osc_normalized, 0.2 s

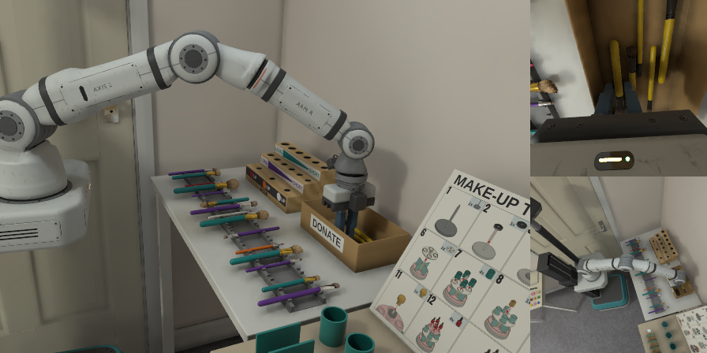R 733 -226 42, 0 -1 -100, 99 13 0, 18. Camera 259 -1057 522, 29 89 -35, 95 -30 4

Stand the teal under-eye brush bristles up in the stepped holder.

[-0.025, -0.017, 0.209, -0.008, 0.013, 0.070, 0.67]
